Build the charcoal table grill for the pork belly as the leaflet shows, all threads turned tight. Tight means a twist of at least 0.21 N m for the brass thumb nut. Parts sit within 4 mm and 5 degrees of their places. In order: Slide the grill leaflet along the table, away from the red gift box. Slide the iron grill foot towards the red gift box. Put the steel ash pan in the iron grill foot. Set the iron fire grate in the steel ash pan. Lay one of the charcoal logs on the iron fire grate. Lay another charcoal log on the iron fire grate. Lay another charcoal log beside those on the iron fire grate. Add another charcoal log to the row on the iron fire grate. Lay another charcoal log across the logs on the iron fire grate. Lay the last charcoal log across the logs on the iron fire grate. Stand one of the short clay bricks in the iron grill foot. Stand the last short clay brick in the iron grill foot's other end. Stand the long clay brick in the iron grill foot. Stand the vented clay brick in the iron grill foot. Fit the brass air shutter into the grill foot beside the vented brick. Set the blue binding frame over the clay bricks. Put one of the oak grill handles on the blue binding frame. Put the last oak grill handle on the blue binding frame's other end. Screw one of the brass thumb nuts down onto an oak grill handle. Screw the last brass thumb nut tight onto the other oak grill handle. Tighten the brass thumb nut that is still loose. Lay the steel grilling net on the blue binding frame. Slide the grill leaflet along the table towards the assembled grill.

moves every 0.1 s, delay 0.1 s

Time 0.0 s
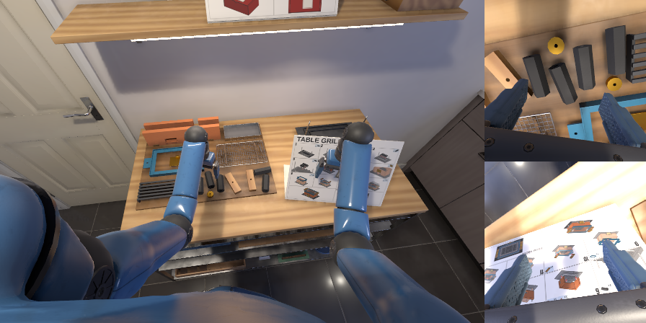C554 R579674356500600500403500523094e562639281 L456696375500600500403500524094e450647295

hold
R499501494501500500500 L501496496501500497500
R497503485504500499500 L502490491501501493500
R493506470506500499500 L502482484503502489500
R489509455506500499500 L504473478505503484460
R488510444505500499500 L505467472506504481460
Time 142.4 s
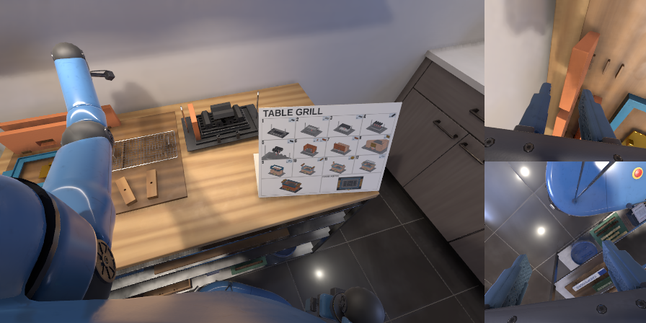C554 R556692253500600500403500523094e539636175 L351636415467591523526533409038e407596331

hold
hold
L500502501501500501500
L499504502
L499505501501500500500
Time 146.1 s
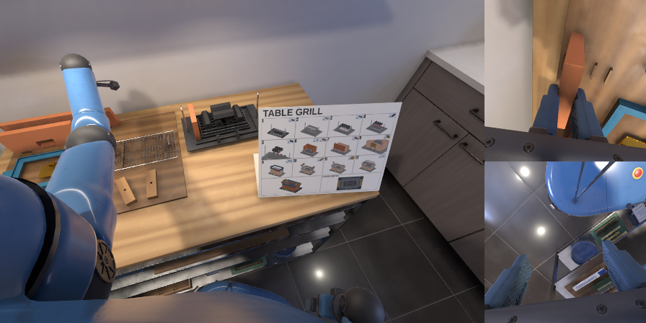C554 R556692253500600500403500523094e539636175 L352645412468593517526526407020e408598331

hold
L500488500
L500477500
L503467499502501500500
L508466497502504501500
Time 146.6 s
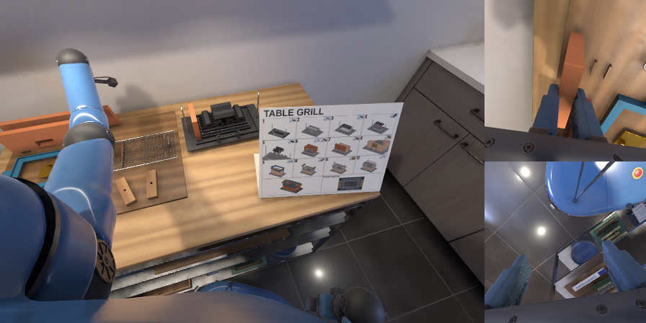C554 R557692253500600500403500523094e539636175 L353638411468593518526526407020e408597330

L518477491499509500500
L528481488498513500500
L539484484497517500500
L546485480496519500500
L545486480496518500500
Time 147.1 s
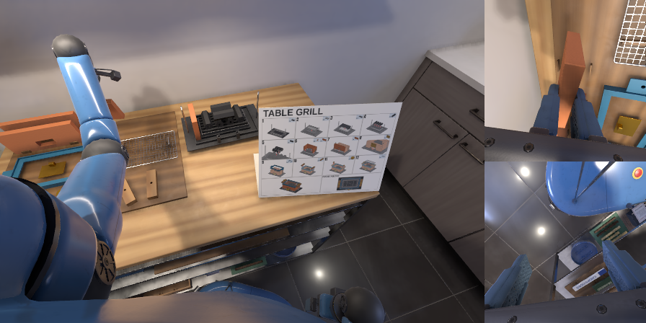C554 R556692253500600500403500523094e539636175 L369628404473594522500523403019e414611327

L540487484498517500500
L533485492502516503500
L530483500505517505500
L534479504508519507500
L542475504509521509500
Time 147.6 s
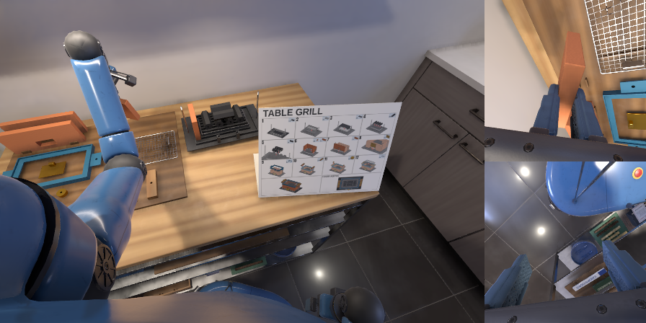C554 R556692253500600500403500523094e539636175 L389619401475590536467527409019e423620324

L548471504509522510500
L551471504509522510500
L553473506507521510500
L554475508506520509500
L555477510504518508500
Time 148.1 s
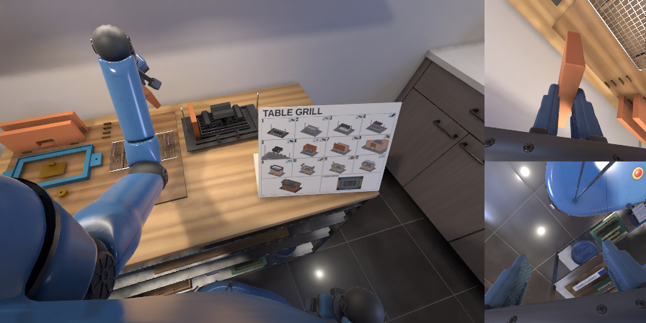C554 R556692253500600500403500523094e539636175 L417604404479579558429528435019e436623325

L556480511502518507500
L557483512500518506500
L558486513499518506500
L558488515497518507500
L557491516495517506500
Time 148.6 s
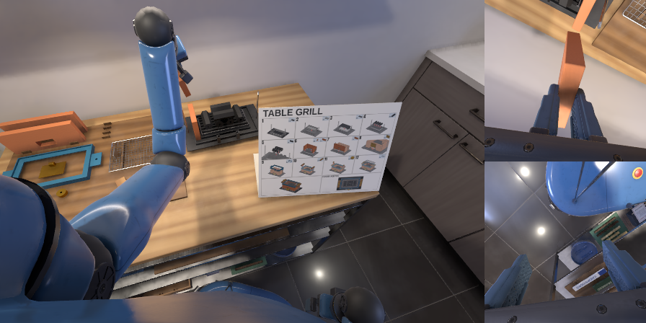C554 R556692253500600500403500523094e539636175 L448596411489577562409517463019e452617330

L556494517493513503500
L556496516491509501500
L557497515489505500500
L556499512488501499500
L552505506486499499500
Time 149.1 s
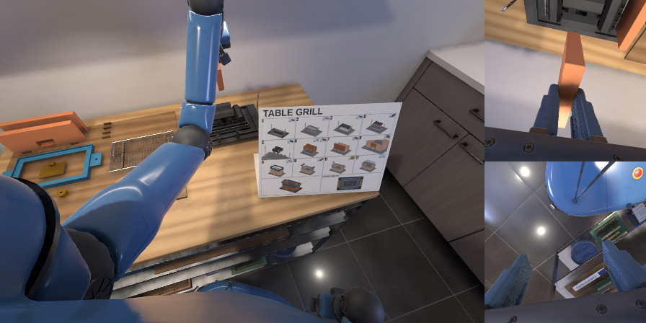C554 R556692253500600500403500523094e539636175 L480594420496588548404509475019e468599337

L546512501484498500500
L533517497485498501500
L522519496488498502500
L518523501493498501500
L517528508
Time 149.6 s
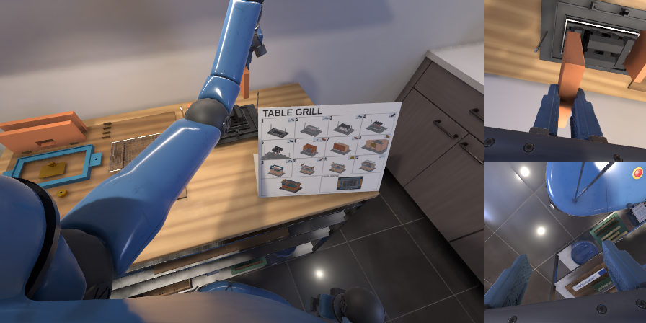C554 R556692253500600500403500523094e539636175 L497604420492596525404500471019e477585339

L516540510500500500500
L513550508
L507552505
L502547502
L499537500
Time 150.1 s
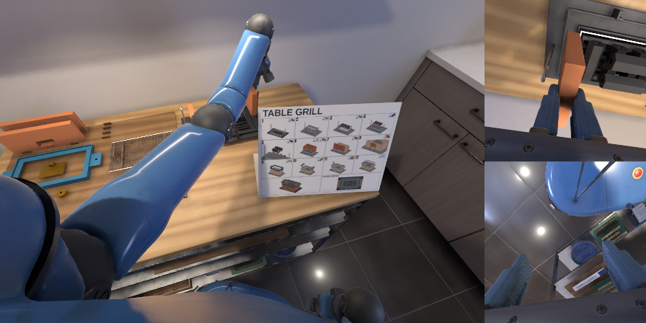C554 R556692253500600500403500523094e539636175 L503629423492597525404500471019e479590336

L499525500
L499511500
L500502499
hold
hold
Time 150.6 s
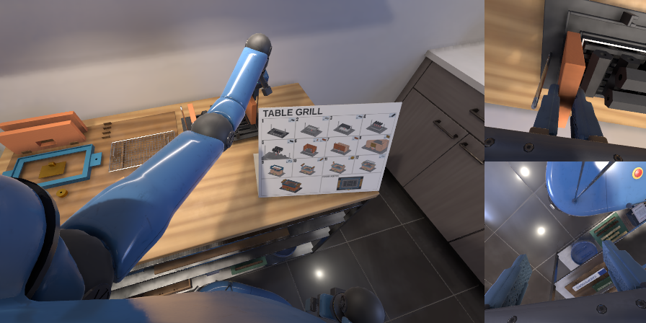C554 R556692253500600500403500523094e539636175 L503636424492597525404500471019e478593336

hold
hold
hold
L499498499
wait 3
L500502501
L500505501499500501500
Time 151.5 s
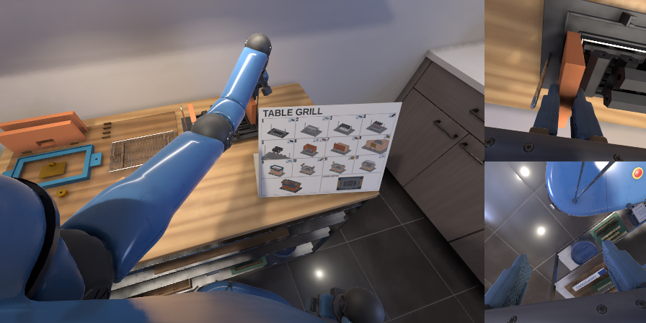C554 R556692253500600500403500523094e539636175 L503636423492597525404500471019e478594336

L500505501
L500503500
hold
hold
L500499500
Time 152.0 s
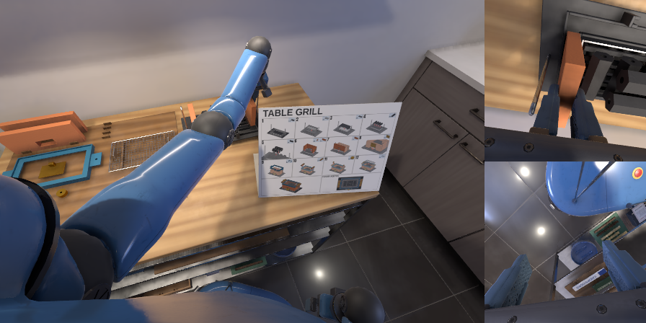C554 R556692253500600500403500523094e539636175 L503639424492597524404499471019e478592336

hold
hold
hold
hold
L500500500
L500502500
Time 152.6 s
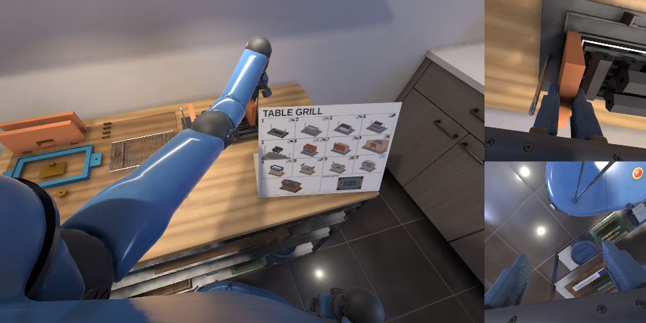C554 R556692253500600500403500523094e539636175 L503639424492597524404499471019e479592336

L500504500
L500505499
L500504499
L500504500
L500504500
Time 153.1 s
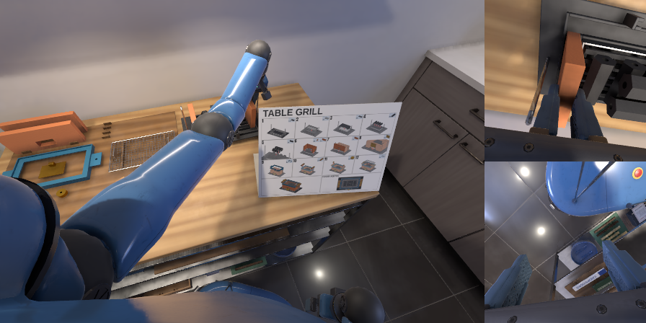C554 R556692253500600500403500523094e539636175 L503642424492597524404499471019e478593336

L500502500
hold
hold
L500502500500500500510
L500502500500500500508
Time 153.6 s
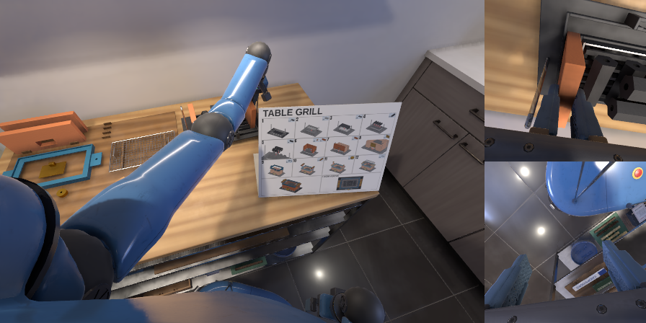C554 R556692253500600500403500523094e539636175 L503642424491596525404499471019e478593336

hold
hold
hold
hold
L500498499
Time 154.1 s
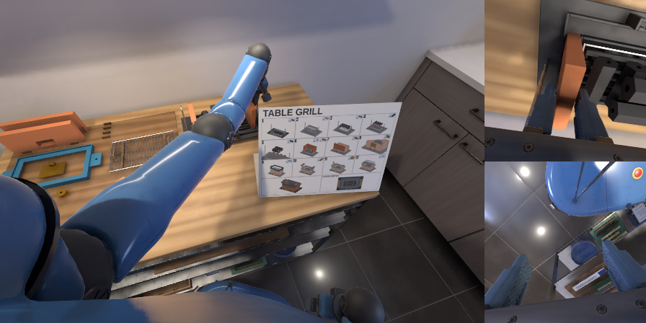C554 R556692253500600500403500523094e539636175 L503643424491597525404499471027e478594335

L500490499
L500481500
L499476500
L496478499499501500500
L486483499499505500500
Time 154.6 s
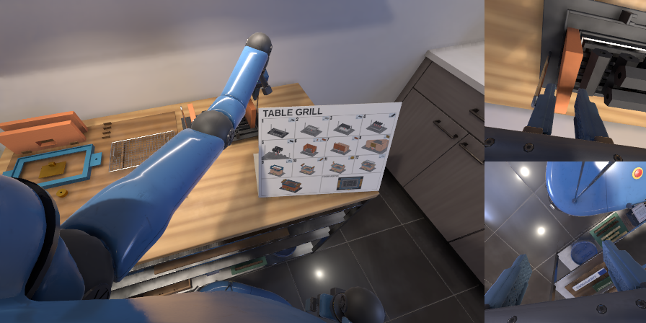C554 R556692253500600500403500523094e539636175 L502634424492597524404499472027e478591336

L474488499498510501511
L459494499497514502500
L447496499496518503500
L439498498496520503500
L438499497497521503500
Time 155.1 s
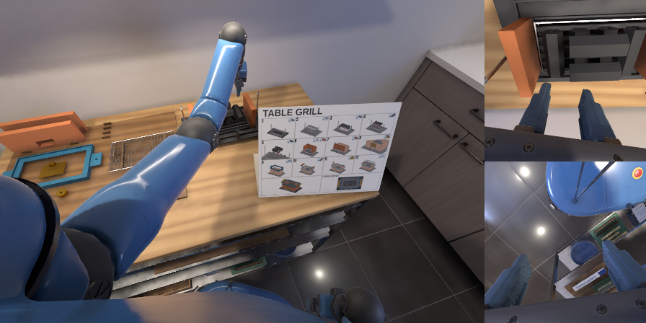C554 R556692253500600500403500523094e539636175 L479630423495598521400494500038e465600337

L437500497497521504500
L438501498497521505500
L438501498497521505500
L438501498498520505500
L437501498498520505500
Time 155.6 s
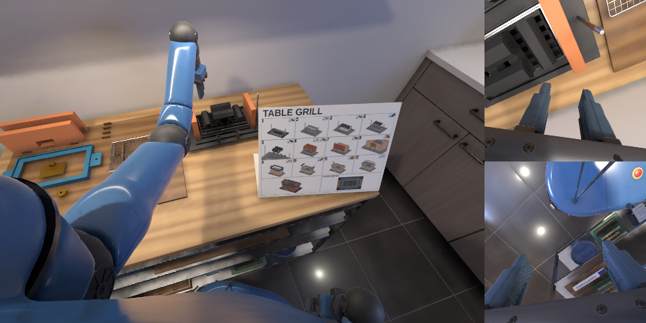C554 R556692253500600500403500523094e539636175 L444630422494598519409487539038e447604337

L437501498498521505500
L438500498499521505500
L438500498500521505500
L437500498500521505500
L437501498500521505500
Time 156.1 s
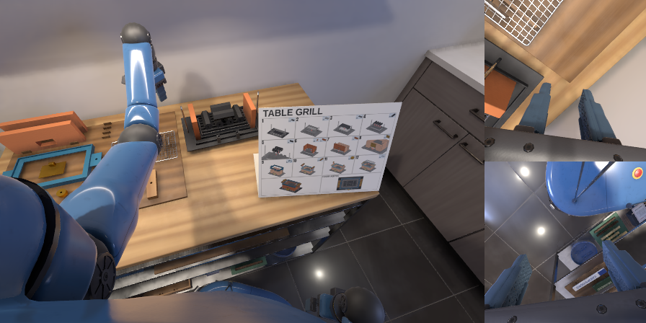C554 R556692253500600500403500523094e539636175 L409631421493598519432481571038e429602337

L438501499501521505500
L439500499502521505500
L442500499502519505500
L448500499502517504500
L459500499501514503500
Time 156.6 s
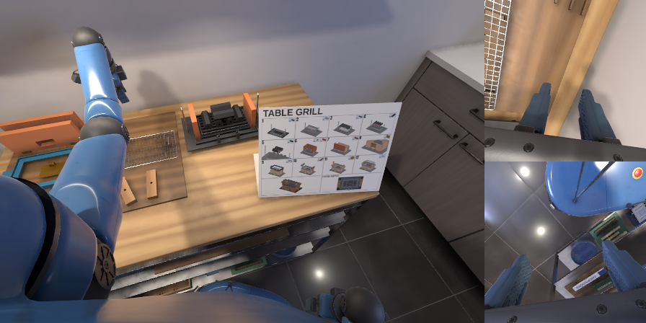C554 R556692253500600500403500523094e539636175 L377632420493597524465475590038e412593335

L471499500501510503500
L484499500501506502500
hold
hold
hold
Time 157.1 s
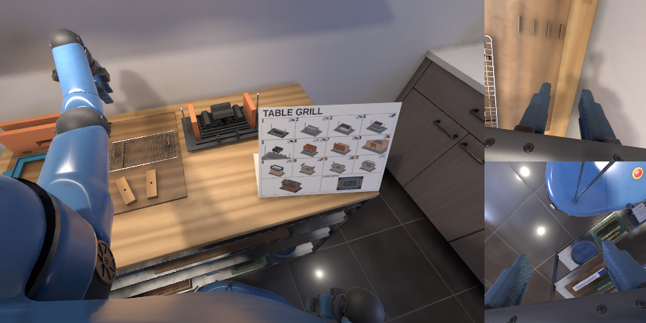C554 R556692253500600500403500523094e539636175 L369632420493596526475473593038e407588334

L500500500
hold
B499501500
B497505500
B495510500
B492516500
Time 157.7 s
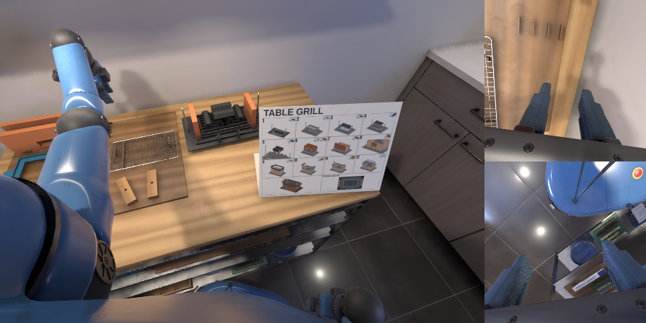C554 R556692253499600500403499523094e538636175 L368631420493596526475473593038e406588334

B488521500
B485527500
B483531500
B481534500
B479537499
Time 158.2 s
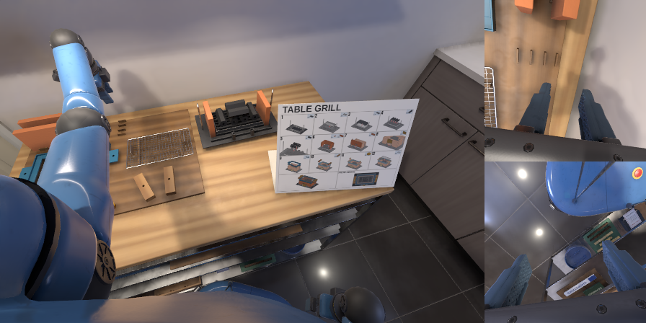C554 R556692253500600500403500523094e539636175 L369632420493596526475473593038e407588334

B478539499
B478540500
B478540500
B478540500
B479538500
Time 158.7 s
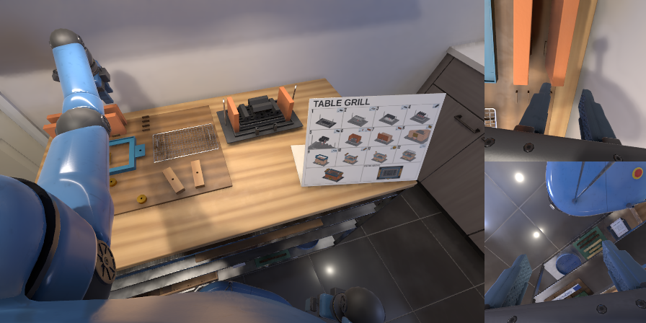C554 R556692253500600500403500523094e539636175 L369632420493596526475473593038e408588334

B480536500
B482533499
B484529500
B486525500
B489520500
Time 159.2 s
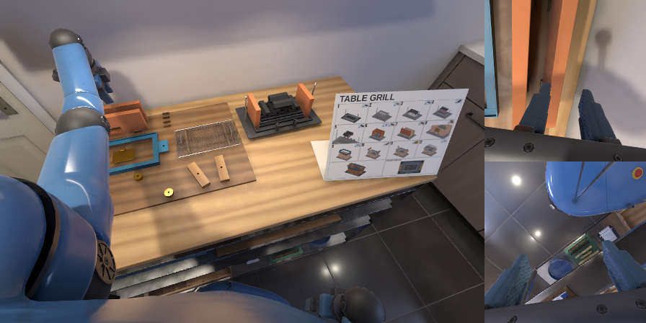C554 R557692253500600500403500523094e539636175 L369632420493596526475473593038e408588334

B492514500
B496508500
hold
hold
hold
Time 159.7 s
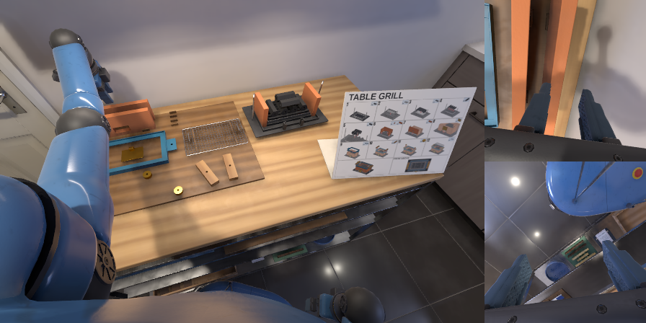C554 R556692253500600500403500523094e539636175 L369632420493596526475473593038e408588334

hold
hold
L499501499
L499505500
L499510501
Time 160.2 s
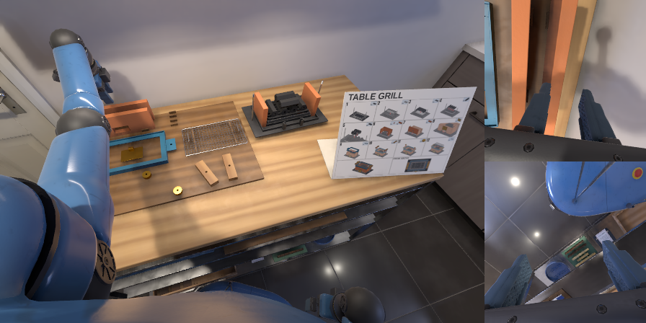C554 R556692253500600500403500523094e539637175 L369633420493596526475473593038e408589334

L499511500
L499510500
hold
hold
L500500500
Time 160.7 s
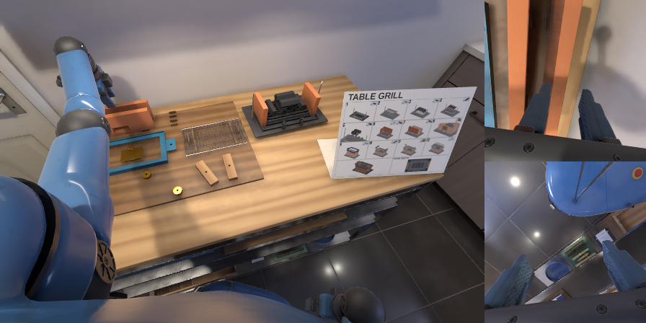C554 R556692253500600500403500523094e539636175 L368637420493596526475473593038e407589334

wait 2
L501501500500499500500
L502504499
L502505499500499500500
L501505499
L500505500
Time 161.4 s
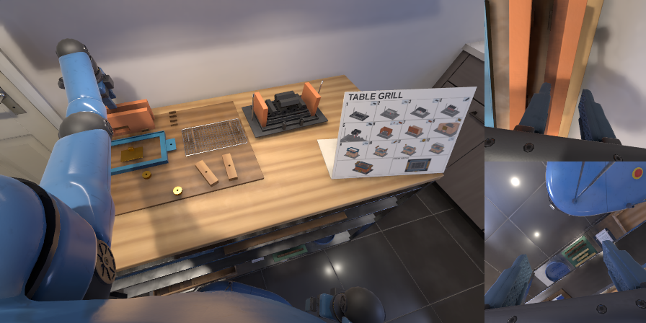C554 R556692253500600500403500523094e539636175 L369639420493596526473473593038e408591334

L500505500
L500505500
L500506500
L500506500
L500505500
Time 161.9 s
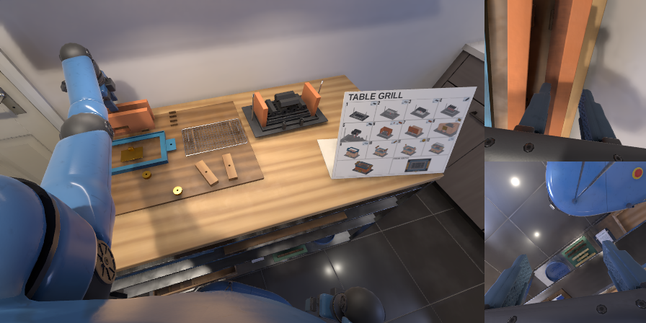C554 R556692253500600500403500523094e539636175 L369642420493596525473473593038e408592333

L500505499
L500505499
L500506500
L500506500
L500504500
